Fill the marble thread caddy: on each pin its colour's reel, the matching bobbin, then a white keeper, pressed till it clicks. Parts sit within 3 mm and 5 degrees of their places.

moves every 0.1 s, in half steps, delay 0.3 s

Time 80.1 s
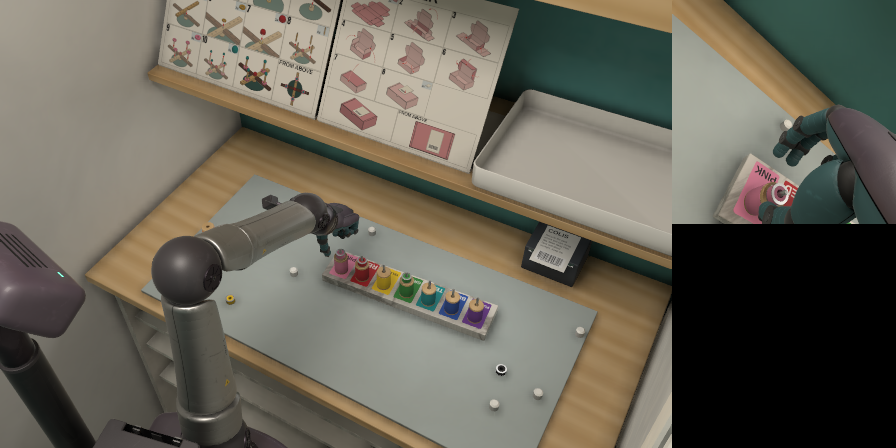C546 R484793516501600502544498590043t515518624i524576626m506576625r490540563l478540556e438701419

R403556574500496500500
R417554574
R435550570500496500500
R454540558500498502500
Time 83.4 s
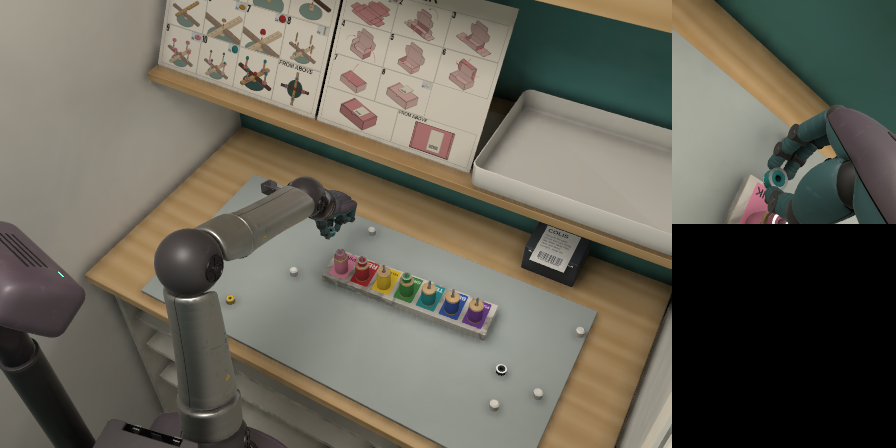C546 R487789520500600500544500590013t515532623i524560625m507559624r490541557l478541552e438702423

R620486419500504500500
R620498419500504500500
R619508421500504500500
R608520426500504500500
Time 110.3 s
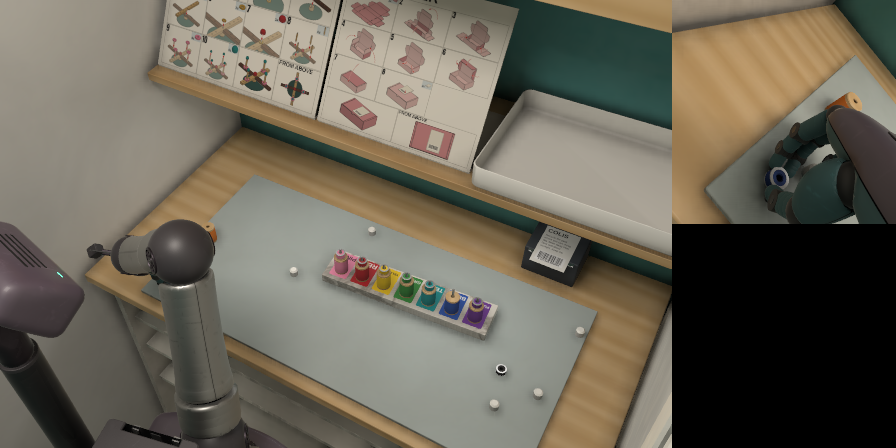C546 R391815512500600500521500598013t516533624i524562625m507562624r490540563l479540556e433706432

R578436444500506500500
R603438444500506500500r500501497l500501498
R622448451500508500500
R631454457500508500500
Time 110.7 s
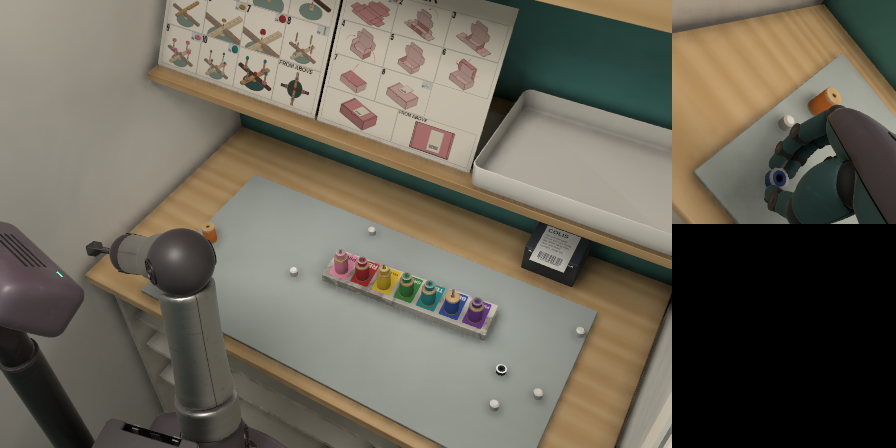C546 R395807506500600501523500597013t515533624i523561625m506561625r490540560l479540554e435703424

R637460463500508500500t500511496r499501498l500501499
R641464466500508500500
R642468470500508500500
R641470472500508500500
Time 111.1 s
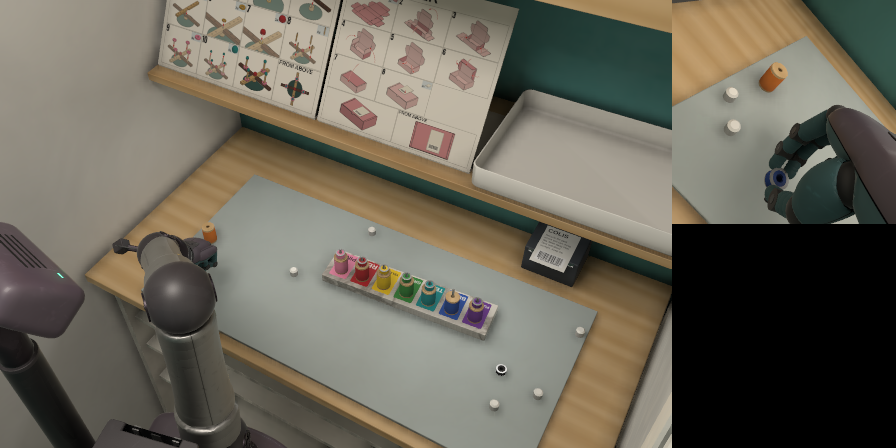C546 R415799498500600501527500596013t515533624i523561625m506561625r490541557l479541552e438698404

R643474475498508500500
R645476475500508500500
R646478478500508498500
R646480478500506498500
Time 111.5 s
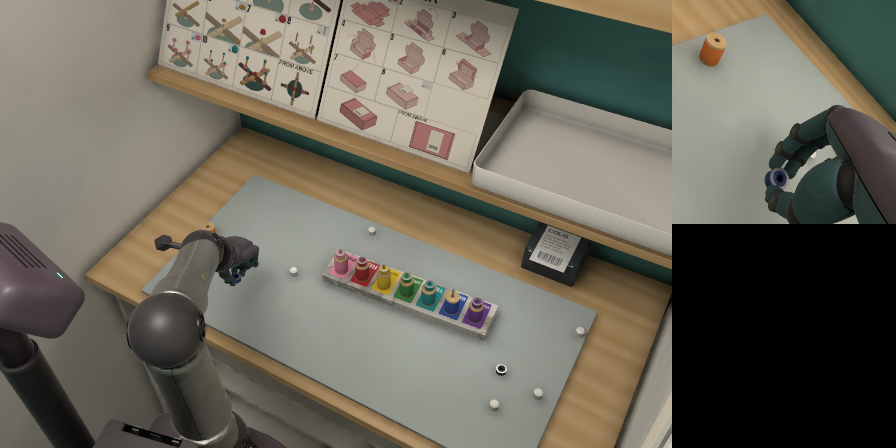C546 R437794494499600501531500595013t515533623i523561625m506561625r490542556l478542551e436698391

R646482479500506498500
R648484480500508500500
R647486482500508500500
R647486482500508498500
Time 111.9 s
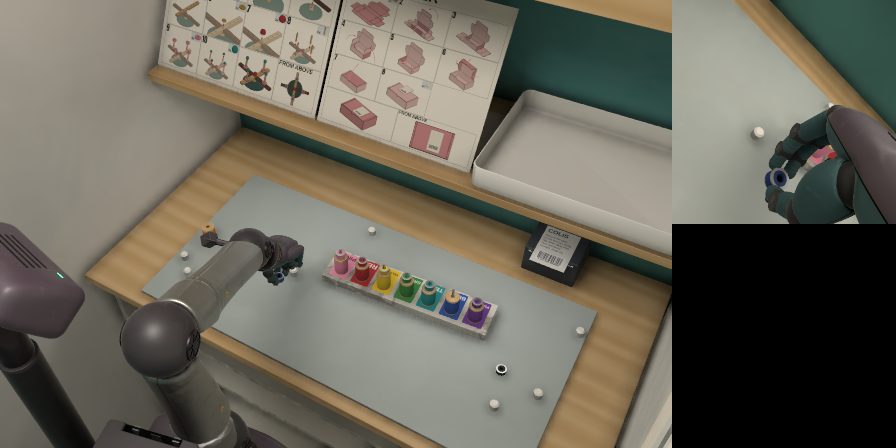C546 R461790490499600500535500593013t515533623i523561625m506561625r490542556l478542551e434698387

R647488482499506498500
R647490482499508498500
R647492484500508498500
R647494484500508498500
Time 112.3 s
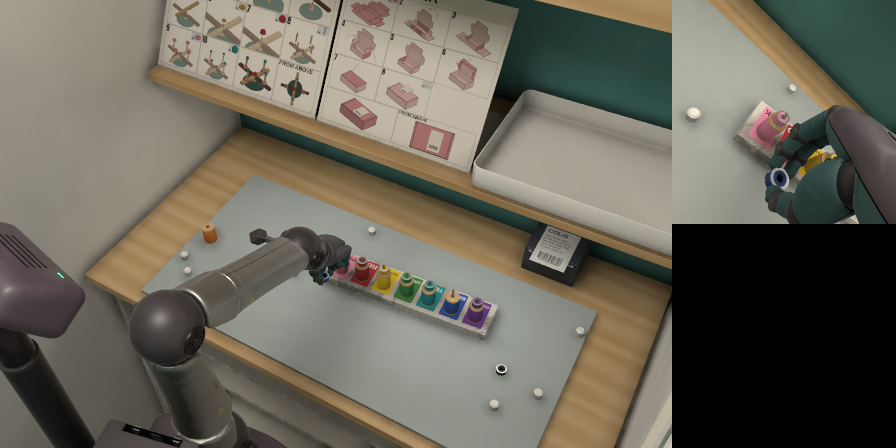C546 R484788488499600500540500592013t515533623i523561625m506561625r490542556l478542551e436698392

R647496484500508500500
R647498484500508500500
R647502484500508500500
R644504485500508498500
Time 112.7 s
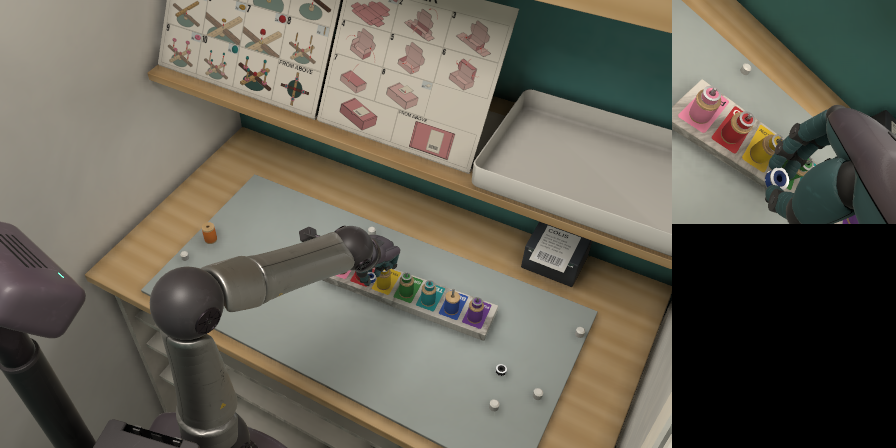C546 R508787485500600500544500590013t515533623i523561625m506561625r490542556l478542551e441698402

R633508487500506498500
R616512489500506498500
R589516490
R564518492502504500500
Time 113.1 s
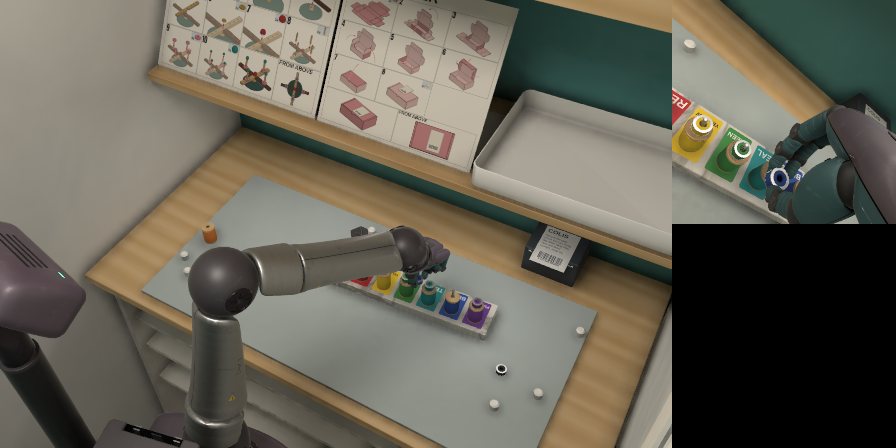C546 R532787483499600500548501588013t515533623i523561625m506561625r490542556l478542551e452701413

R537512493
hold
hold
hold
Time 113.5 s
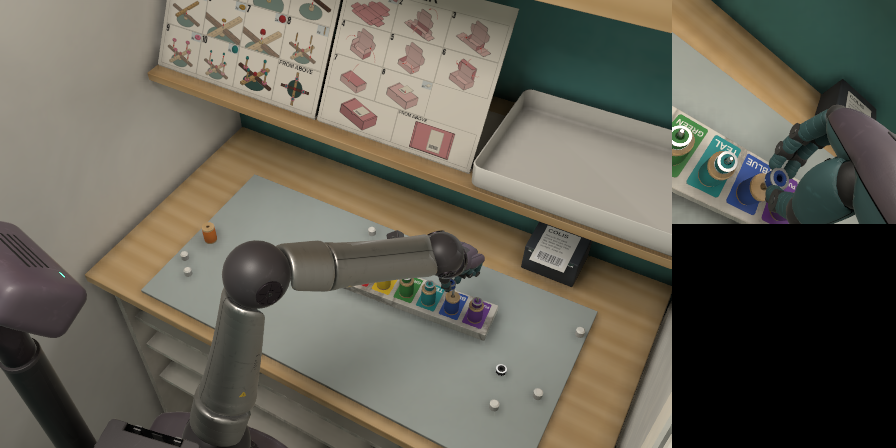C546 R547790482499600500550500587013t515533623i523561625m506561625r490542556l478542551e462705419

hold
hold
hold
R496500499
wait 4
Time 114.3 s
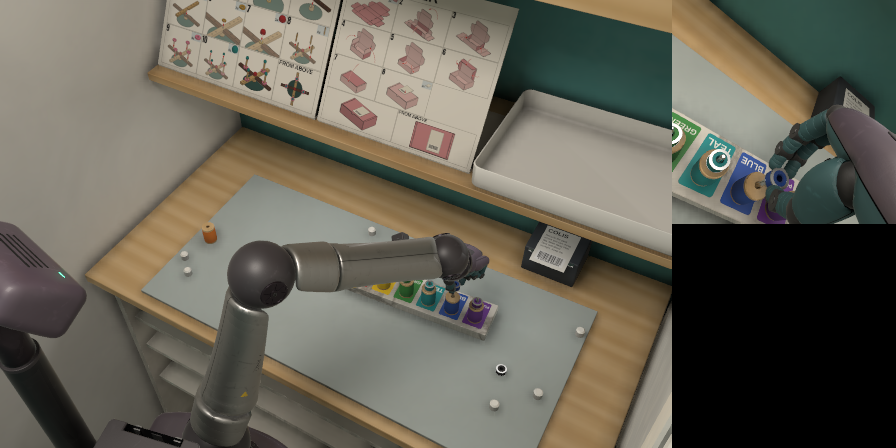C546 R548790482499600501550500587013t515533623i523561625m506561625r490542556l478542551e464706420

R496502499505500495500
R496508499509500490500
R494514499
R497520497
R499524498
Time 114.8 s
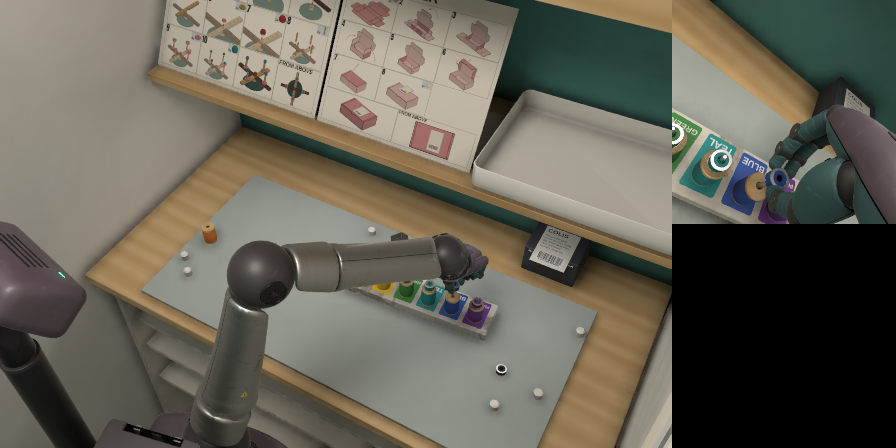C546 R548791482500600501550499587013t515533623i523561625m506561625r490542556l478542551e464705420

R499530498
R500528498
R499522498
hold
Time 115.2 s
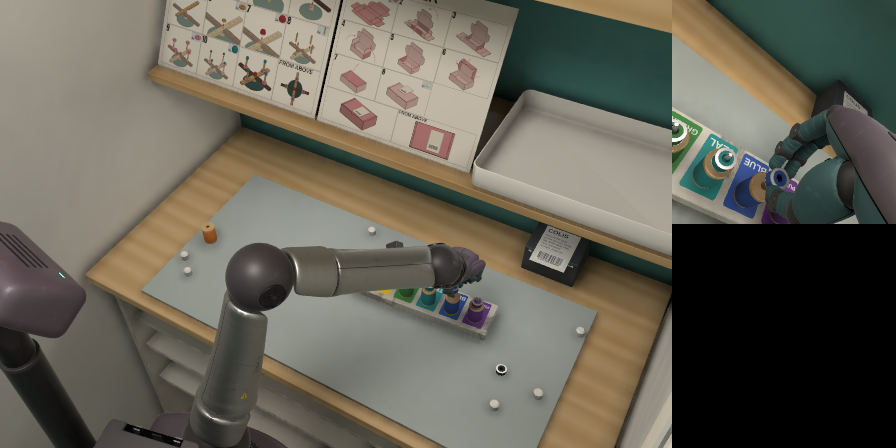C546 R547794482504600504550495587013t515533623i523561625m506561625r490542556l478542551e464705418

R499504498
hold
hold
Rt500505499i500497499m500497499
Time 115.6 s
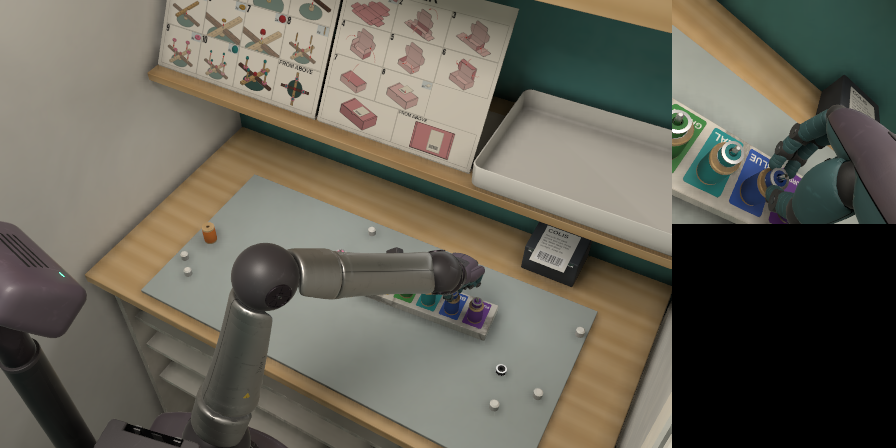C546 R547798482504600504550495586013t515533623i523561625m506561625r490542556l478542551e465706419

R498494500t500499500i500500501m500499500
R498484500t500498500i500502500m500502500
R499470498t500496500i500504500m500504500
R501446490500502500500t500490500i500511500m500512500r500499502l500499501
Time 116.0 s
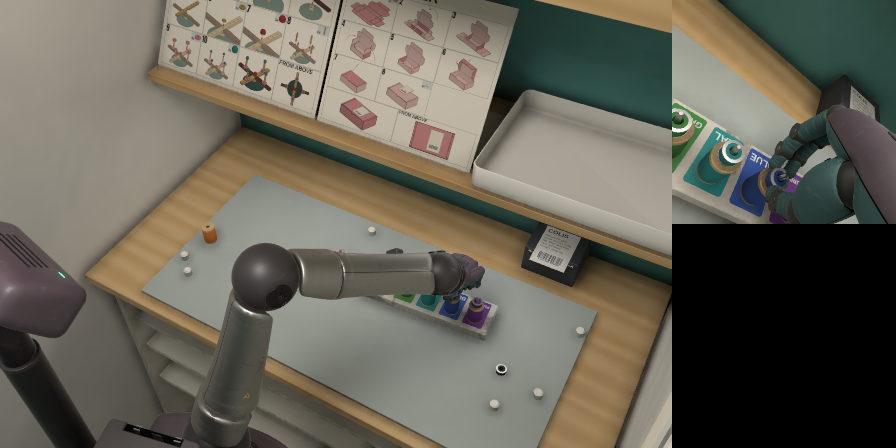C546 R547798482504600504550494586013t515533623i524561625m506561625r490542556l478542551e466706419

R505426474500506500500t500489500i500512500m500512500r501497503l500500503
R515430442500510502500r500499506l500499504
R524448407498512501500r500500504
R533490380497512503500r500499503l501497504
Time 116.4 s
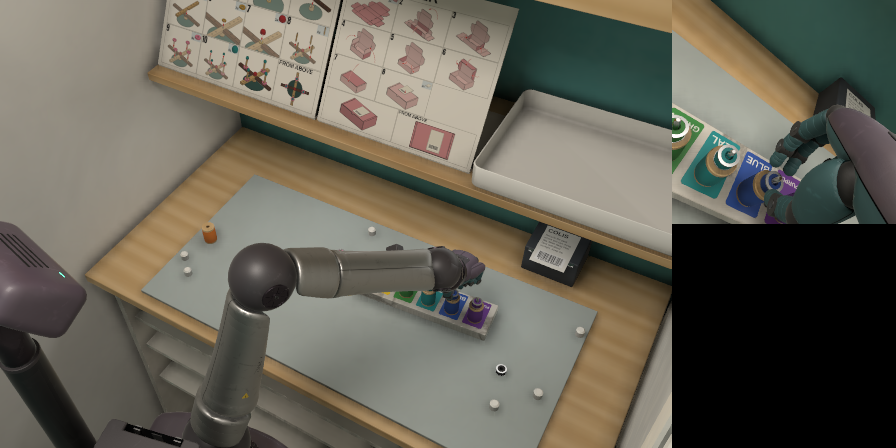C546 R547794482504600504550494586024t515528624i524566625m506567625r490542557l478542552e464705418

R536526369497512503500r500500502l501498503
R536554369497512503500t500499501r500500502l501499503
R533568370498514501500r500500502
R532576374498514501500r500500502
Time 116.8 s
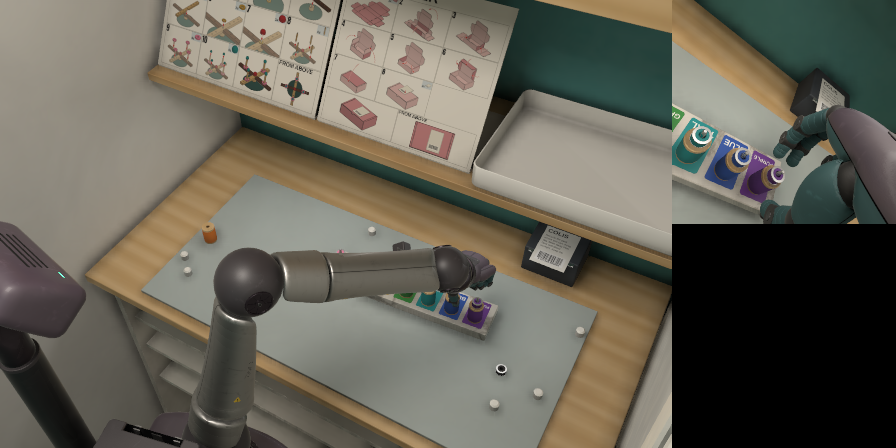C546 R551785470503600503555496583040t515520624i524575625m506575625r490540562l478540556e460703413

R532580376498514501500l500500501
R529576386498512501500r500501501
R526566397498510501500
R521550419498508501500
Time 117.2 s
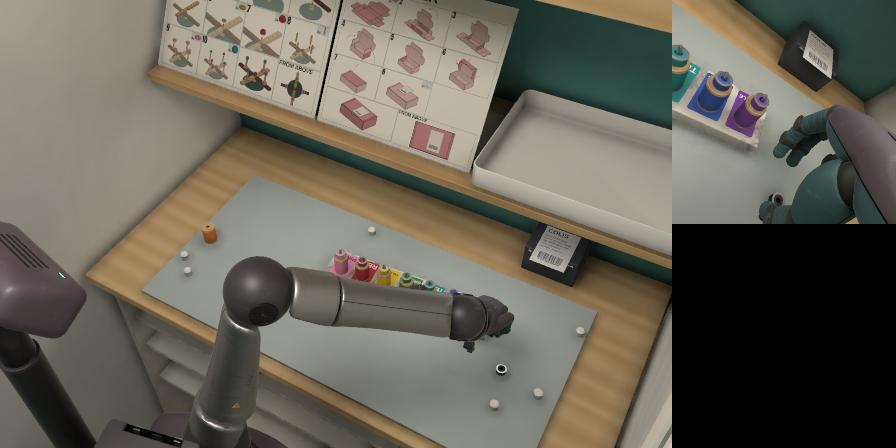C546 R556795449502600502561497579041t514519624i524575625m506575625r490539565l479539559e465703410

R515532440
R507518465
R503506482500502500500
R500502494
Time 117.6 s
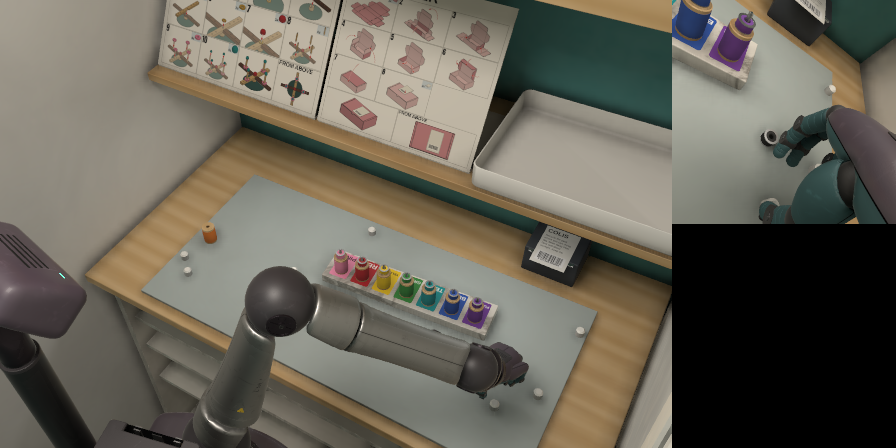C546 R561807432501600501566499575041t514519625i524575625m506575625r490540566l479539560e472706407

hold
hold
R498516500t501512500i500489501m500489501
R498532500
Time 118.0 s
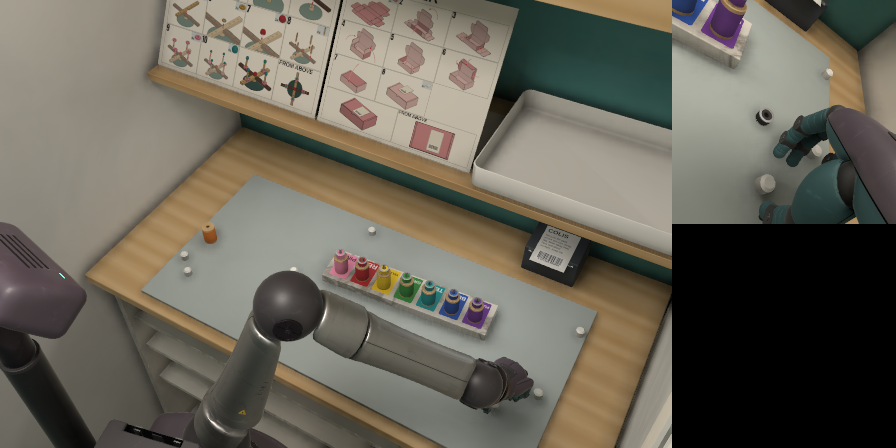C546 R562809427500600500567499574041t514519625i524575625m506575625r490540566l479539560e474707406

R499536498500500502500t500513500i500488500m500488500
R499528498t500502499i500497499m500498499
R498516500t500506498i499495498m500496498r500500499l500500499
Rt500501500i500499500m500499500r500500501l501500500
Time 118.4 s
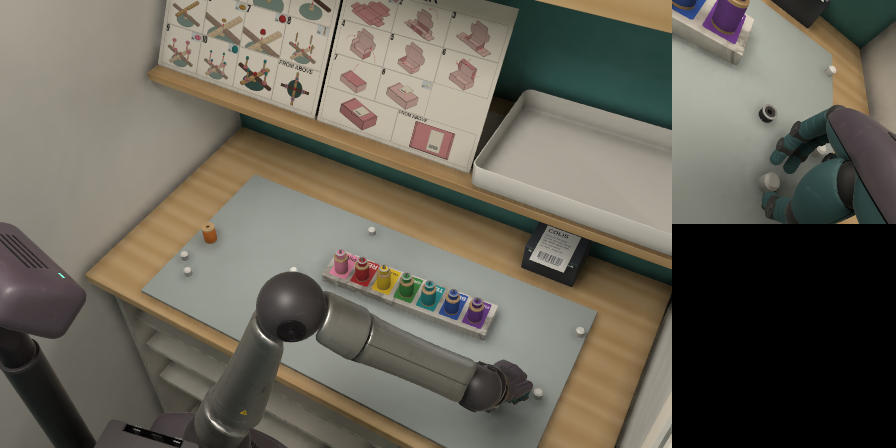C546 R562812427500600500567500574022t515529625i524565626m506566626r490540566l479539560e475707406

Rt500506499i500496500m500496499r500500499l500500499
R496498501t501508498i500495499m500496499r500500497l501500497
R491488510500498500500t501506498i499496499m500497499
R486476523t501507498m500497499r500500497
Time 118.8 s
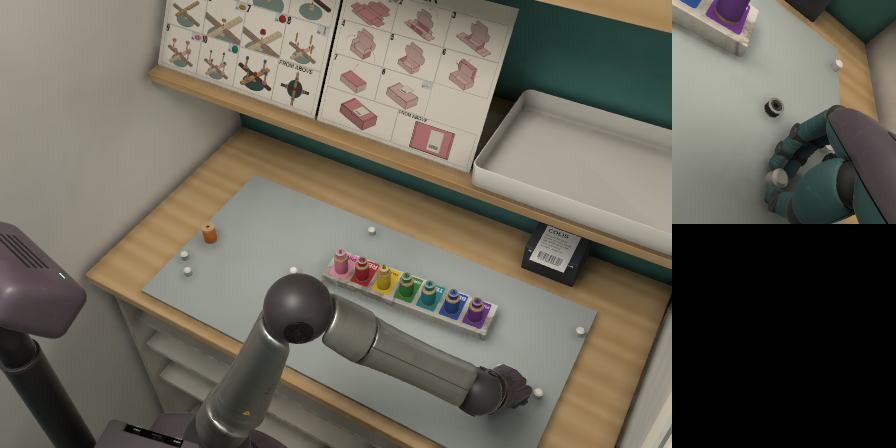C546 R562815427500600500567500574014t515533624i524561625m506562625r490540566l479539559e478708406

R474460547500494500500t501507498i499496499r500500497l501500497
R460450568500492500500t501508498m500496499
R449440586500490500500i499495499r500500497
R442434599500490500500t501509497i499494498r500501497l500500498
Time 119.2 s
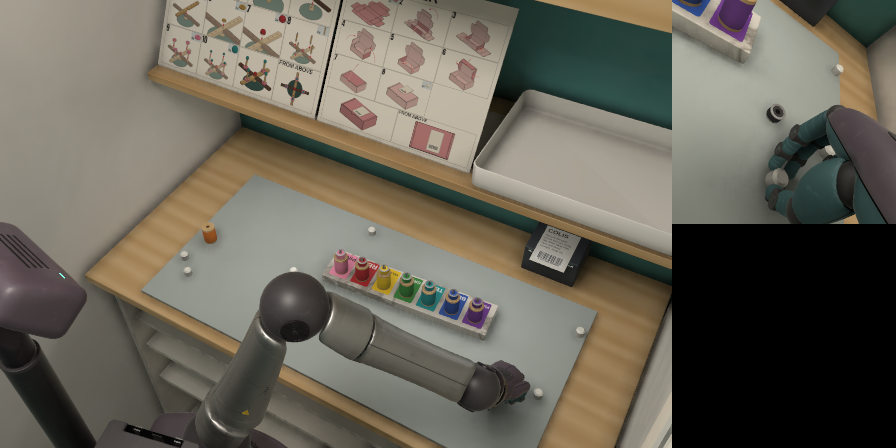C546 R561813429500600500566500575011t515534624i523560625m506560625r490540562l479539556e476708406

R438432606500488500500m500495498
R437434610500488500500t501510497r500501498l500501498
R438438612500488500500i499494498r499501498
R441442617500488500500t501511497l500501499
